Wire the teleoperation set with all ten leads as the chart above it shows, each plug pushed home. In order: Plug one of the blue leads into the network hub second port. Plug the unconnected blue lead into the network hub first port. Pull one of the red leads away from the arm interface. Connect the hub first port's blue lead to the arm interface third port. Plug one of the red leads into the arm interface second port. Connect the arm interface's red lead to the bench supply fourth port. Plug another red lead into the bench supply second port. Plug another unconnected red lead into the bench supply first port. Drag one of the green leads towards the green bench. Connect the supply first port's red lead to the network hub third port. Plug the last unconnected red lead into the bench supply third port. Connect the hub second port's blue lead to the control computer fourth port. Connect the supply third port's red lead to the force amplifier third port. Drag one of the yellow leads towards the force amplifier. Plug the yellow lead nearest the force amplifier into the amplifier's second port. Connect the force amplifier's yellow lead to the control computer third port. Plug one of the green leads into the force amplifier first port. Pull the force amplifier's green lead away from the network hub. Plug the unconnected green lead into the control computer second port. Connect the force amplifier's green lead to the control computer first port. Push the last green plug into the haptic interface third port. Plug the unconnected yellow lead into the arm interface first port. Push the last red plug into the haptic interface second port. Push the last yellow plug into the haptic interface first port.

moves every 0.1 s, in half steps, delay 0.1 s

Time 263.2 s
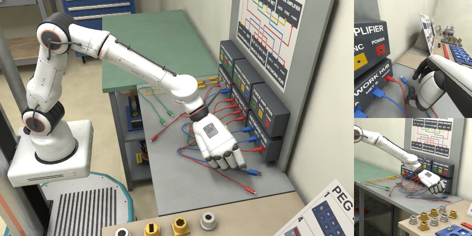C538 R544682424547588507526494404012t524543655i525591657m509562606r486557594l469556584e409586465

R510510493507480501500i499502500
R513516490509480501500t500498500
R516520491506484499500
R520522491
R523524492502496499500
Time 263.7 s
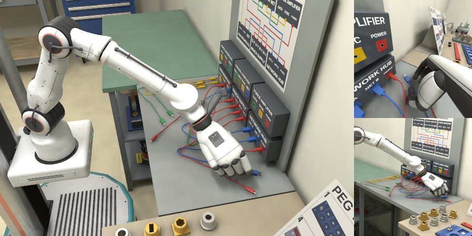C538 R548687423544588518539499408015t524541655i524592657m509562606r486557594l469556584e411588461

R521522493
R519522494
R525522492
R530518489
R521510493
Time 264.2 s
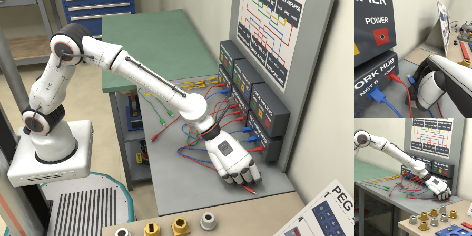C538 R555693421544588519540500408014t524541654i524592656m509562606r486557594l469556584e419593459

Ri500501500
hold
hold
Rt500503501i500498501
Rt500505501i500496501
R498504501
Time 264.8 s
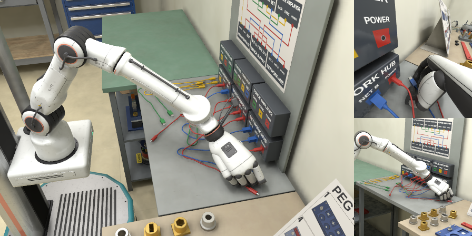C538 R557693420544588519540500408014t525541654i525592656m509562606r486557594l469556584e421594458

Ri500495500
Rt499502500i500495500
Rt499502500i501495500
Rt499503500i500501500
Rt499499500i500499500
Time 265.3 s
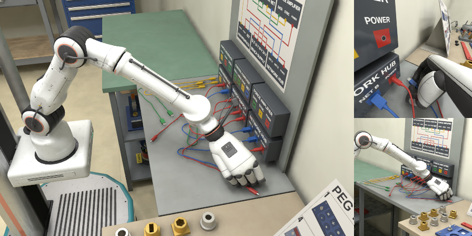C538 R557693420544588519540500408006t525546655i525585657m509561606r486557594l469556584e421594458

Rt500504498i501495498m500500498r500500498l501500499
Rt500508496i502489495m500499495r500500496l501501496
Rt500513495i502487494r500500496
Ri502489495m500500495r500500496l501501496
Rm500500495r500500496l501501497
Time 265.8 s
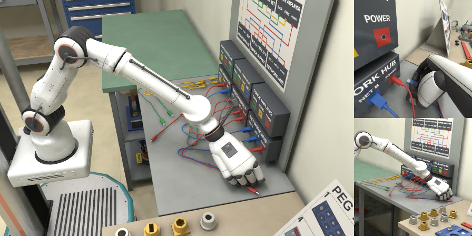C538 R557694420544588519540500408000t525549653i526581655m509561601r486557590l470557581e421595458

Rt501511496i502489495r500500496l501501497
Rt501511496i501488495m500500496r500501496l500501497
Rm500500496r499501496l500500497
Rt501512496i502488494m500500496r499501496l500501497
Ri502487494m500501496r499501496l500501497
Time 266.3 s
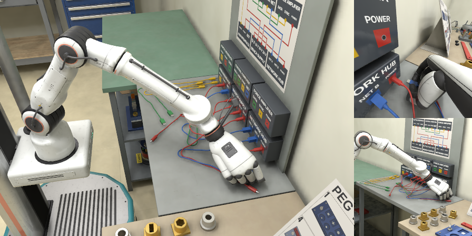C538 R557694420544588519540500408000t525550653i526581656m509561595r486558584l470558576e421594458

hold
Rt501513495m500502498r500502498l500501498
R488502497t502519492i504482490m500502499r500502499l500500499
R472500490t503523488i505478486r500502499
R458496483t503524488i504477486m500501499
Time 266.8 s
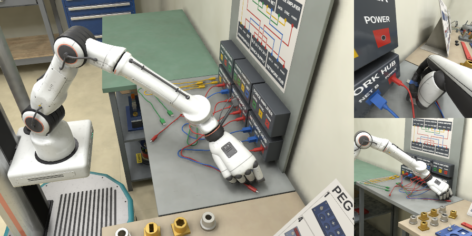C538 R557694420544588519540500408000t525550654i527581657m509563590r486560580l469560572e421594458

R455492482i502476485
R461482486t504522489i504477486
R473462492500502500500
R479436502500506500500t505520490i505479487r499501499
R480412513499510503500t505522489i505476485
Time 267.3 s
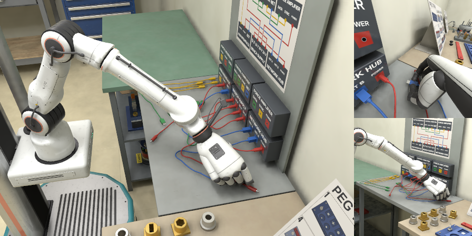C538 R548691416544588519540499408000t523551654i526581657m509564589r486561580l469559572e413589458

R478396520499514503500t505523488i505475484
R477392523501516502500
R477396527501516502500
R478402540501516502500
R478416560501514502500
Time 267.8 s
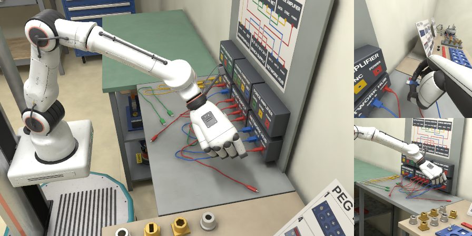C538 R541663420546588512527499404000t523551654i527581657m509564589r485561579l469559572e401583464

R476442582
R479468598
R482486606
R483496607501500502500
R481498608
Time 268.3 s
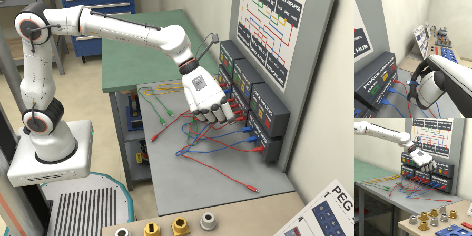C538 R535650443547588509520499402000t523551654i527581657m509564589r485561579l469559572e392580471

R487500606
R497504599
R516510578
R543516549
R549516523
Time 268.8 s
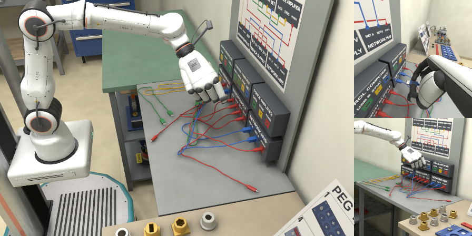C538 R534650469547588508520499402000t523551654i527581657m509564589r485561579l469559572e393581475

R527508506
hold
R496496500t505522489i503477485
Rt505518492i503481488m500500498r500501498l500501499
Rt504513494i501484490m500501497r500502497l500501498
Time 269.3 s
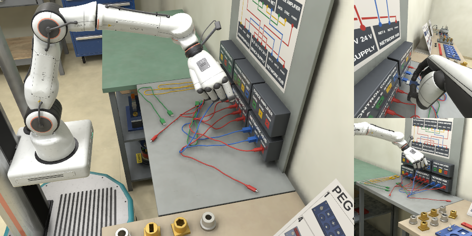C538 R540653472546588509520500402000t523551654i527581657m509564589r485561579l469559572e400583477

Rt504510496i503488493m500501498r500501498
R499498498l501500500
Rm500499502r500499501
hold
hold
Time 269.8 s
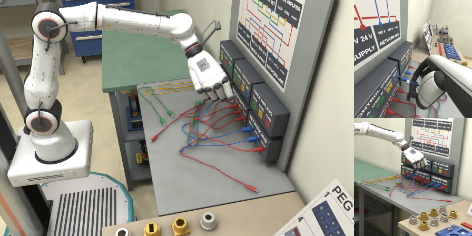C538 R541653472546588509520500402001t524550654i526581657m509565587r486562578l468560571e400583477

R519496503499506503500
R537494506500510504500
R538500508500506504500t502513494i502486491r500500501l501499501
R530498504t503516493i503483490
R520498502t503518492i503481489
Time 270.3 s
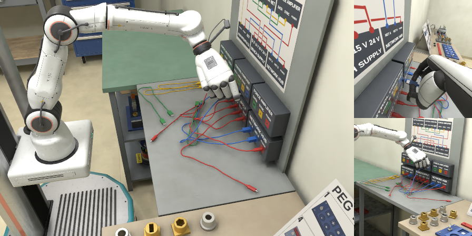C538 R547653473544590507516500401001t524550654i526581657m509564588r486561579l468560571e408586479

R513498501i503482489
R510498502t503515493i498484490r500501499
R507498501499500498500t503511495i492490493m500500499l500501499
R507498501t505511495
R504498500t505512495i502487493m500501500l501500500
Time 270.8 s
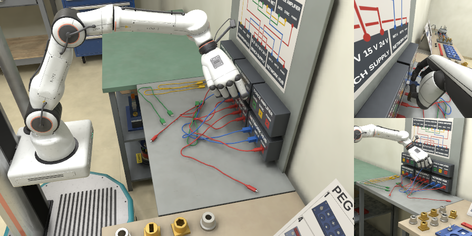C538 R551652474544589507516500401001t522550654i526581657m509564588r486562579l469559572e412588480

Rt504511495i502488493m500500501
R500498500t503513495i502487493r499500500
Rt503512495i502488493
Rt504513495
Rt504517493i503484491
R500498500500502500500t504519491i504482489
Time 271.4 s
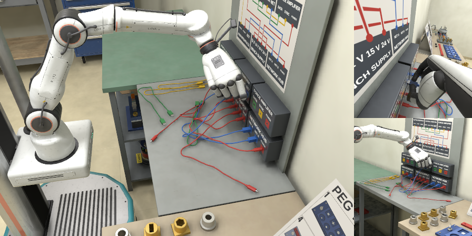C538 R552652474544589507516499401001t523550654i526581657m509564589r485562579l469560572e413589480

R503498501500504500500t504521489i504480487
R505498502500506500500t505524488i505477486
R505498502500506500500t505524487i505476485
R508498503t506524488
R508500503500502500500
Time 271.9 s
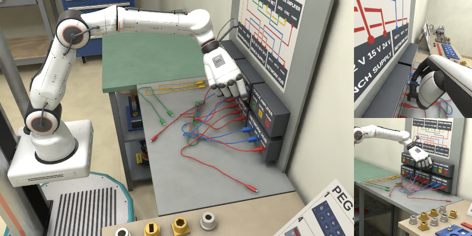C538 R553652474545589505512499401000t522551654i526581657m509564589r485562579l469560572e415590481

hold
R505498502
R505498502
R505500502
hold
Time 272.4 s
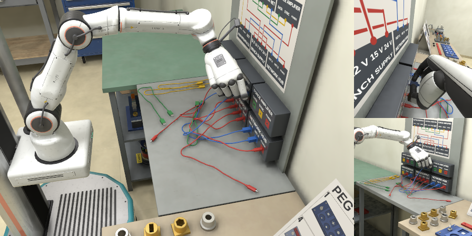C538 R553652474545589504511499401000t521551654i526581657m509564589r485562579l469560572e416591481

hold
Rt504512495i503487493
R503498503500500500500t501500500i500499500l500500501
R501498502t500499500i500501500l500500501
Rt500498500i499502500l501500500
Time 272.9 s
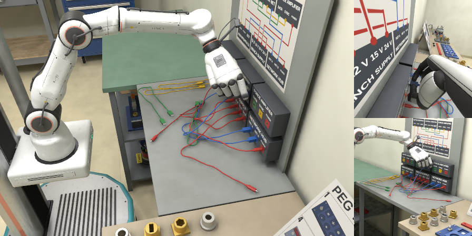C538 R554652474545589504511499401001t521550654i526582658m509564589r485562579l468560572e416591481

R498500501t500498500i499502500l501500500
R491500499501498502500t500497500i499502500
R479500496500494504500i500502499
R471498493501490506500t500499500
R471498493501490506500t500501500
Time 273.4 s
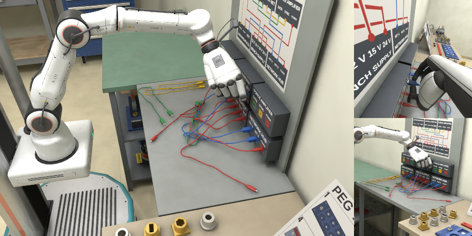C538 R551653474543590506514500401006t521547654i525585657m509564589r485562579l468560572e415590481

R473498494501492506500t501501500m500500501r500500501
R483500496500494504500t502501500i500501500m500499507r500500504l500500504
Rm500499508r501498506l501497507
Rt502500501m500500508r501496510l501497509
Rm500500508r500498505l501498505
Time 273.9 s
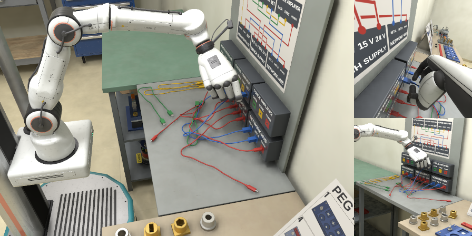C538 R547653474539592508520500402005t523548654i525586657m509563596r486560584l469558577e410587479

Rt501502501i500497500m500499509r500498508l501499506
Rt501505500i501495500l501499504
Ri501494500
Rt500504500i500494500
Rt500503500i500494500
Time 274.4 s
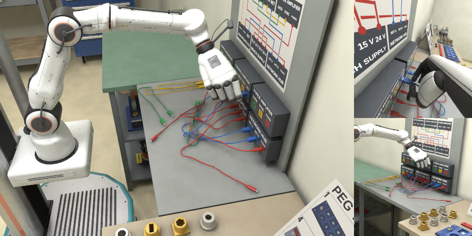C538 R547653473539592508520500402000t524552655i526581657m509562605r486557594l470555585e410587479

Rt500503500i500499500
Rt500503500i500500499
Rt501503498i501494497m500500499r500500499l500500499
Rt502510494i503486493m500500496r500500496l501501497
Rt503517489i504480488m500499495l501501496
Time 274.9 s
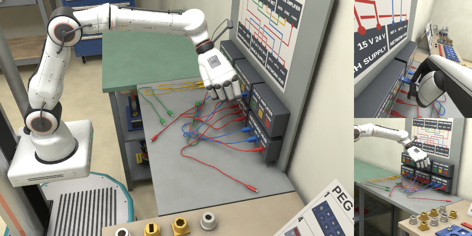C538 R547653473539592508520500402000t524556654i526578656m509562605r486557593l469555584e410587479

Rt503518490i504481488m500500495r500500496l501501496
Rt502519490i503480488m500500495r500500496l501501496
Rt503519489m500500496r500500496
Rt503520489i504479487m500500496r500501496l500501497
Rm500500496r500501496l500501497
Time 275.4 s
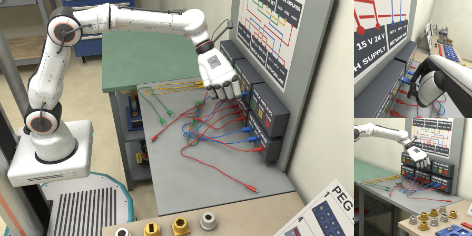C538 R546653473539592508520500402000t525556654i527576657m509562597r486557586l470557578e410587479

Rm500500496r499501496l500501497
Rt503521488i504478486m500500496r499501496l500501497
hold
Rm500501497r500502498l500501498
hold
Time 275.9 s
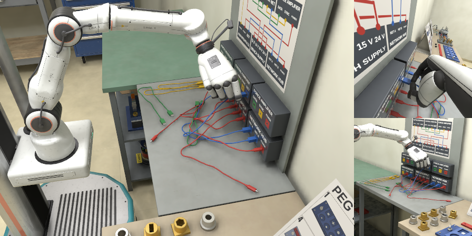C538 R547653473539592508520500402000t524557654i526576657m509562591r486559581l469559574e410587479

Rm500502498r500502499
hold
R504498500
R508498503
R512498503
R515498504
R517498504
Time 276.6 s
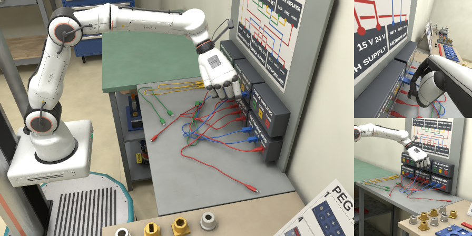C538 R547653473539592508519500402000t524557654i526576657m509564589r486561580l469560573e410587479

R512498503
R512498503
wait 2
R512498503
R512496503
hold
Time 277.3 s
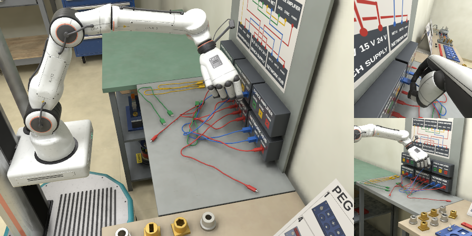C538 R548653473539592508519500402000t524557654i526576657m509564589r486561580l469560573e411588479

R513496505
hold
hold
R513500505
R515502504
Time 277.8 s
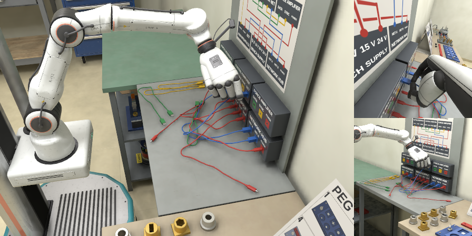C538 R548653473539592508519501402000t524557654i526576657m509564589r486561580l469560573e412588479

R515502504
R515504504
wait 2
Rt503518490i504481488m500500501
Rt502507495i502492494m500501505r499500504l501499502
Rt501494500i500506498m499500509r500498506l501498506
R513502505t501489502i499511500m499498509r500498508l501497507
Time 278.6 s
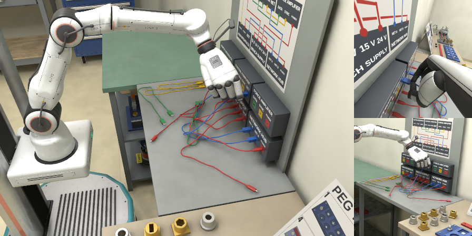C538 R548653473539592508519500402000t524557653i526577656m509564592r486560582l469559574e411588479

R512500503t500488502i498512501m500499506
Ri498511503m500500503
Rt500498500i498510504m500500503r500500503l500500502
Ri498509505m500500503l500500502
Rt500501500i499505503m500500503r500500503l500500502
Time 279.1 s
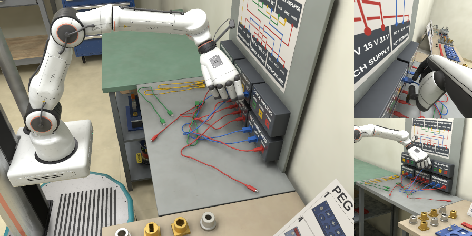C538 R549653474540591508520500402010t524545655i525590657m509563601r486558590l469556581e412588480

R497500497i500497500m500500503r500500503l501500502
R493496499i501495499r500499502l501500502
R493498499m500499502r500499502
R493498499i500498499l500499501
R488492497i500499499
